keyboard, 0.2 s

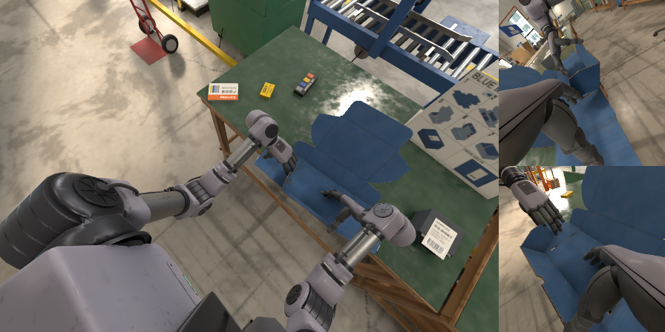R 284 727 102, -62 77 -16, 13 30 95, 96, tips 15 -26 117, 27 118 116, 5 120 117, -17 119 113, -42 114 94. L 115 740 296, 4 100 -1, -81 4 58, 96, tips 15 12 123, 26 -105 125, 5 -106 126, -16 -106 122, -40 -102 103. Base. Camera 1597, 0 93 36, 100 0 0

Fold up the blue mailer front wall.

L> d23 s18 e1
